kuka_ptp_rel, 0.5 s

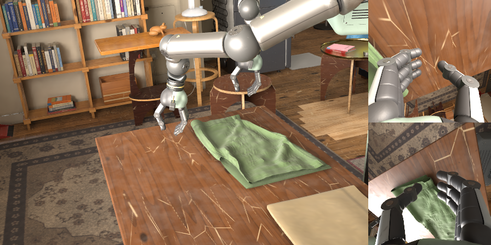R joints 84 36 -115 127 -69 -33 -3, 386 -141 895, 23 0 -97, -97 -2 -23, 28, tips 0 -24 145, 23 22 147, 0 22 147, -23 22 146. L joints 63 13 -73 57 -73 -34 -56, 638 99 850, 20 0 -98, 98 1 20, 30, tips 0 24 145, 23 -23 146, 0 -23 146, -23 -23 147. Torso joints 820. Base. Camera 344 1508 1509, 16 -90 -41, -99 -14 -8

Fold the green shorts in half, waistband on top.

R: PTP_REL {A1 -0.64, A2 -1.58, A3 1.71, A4 -2.96, A5 -1.15, A6 3.32, A7 8.53}
R: GRIP(32.3)
R: SET_thumb({thumb_x 0.0, thumb_y -2.5, thumb_z 0.1})
R: SET_index({index_x 0.0, index_y 2.8, index_z 0.1})
R: SET_middle({middle_x 0.0, middle_y 2.1, middle_z 0.1})
R: SET_ring({ring_x 0.0, ring_y 2.2, ring_z 0.1})
L: PTP_REL {A1 2.47, A2 -0.33, A3 -3.42, A4 4.86, A5 -4.50, A6 3.01, A7 -0.61}
L: GRIP(35.5)
L: SET_thumb({thumb_x 0.0, thumb_y 3.1, thumb_z 0.0})
L: SET_index({index_x 0.0, index_y -2.7, index_z 0.1})
L: SET_middle({middle_x 0.0, middle_y -3.2, middle_z 0.1})
L: SET_ring({ring_x 0.0, ring_y -2.1, ring_z 0.1})
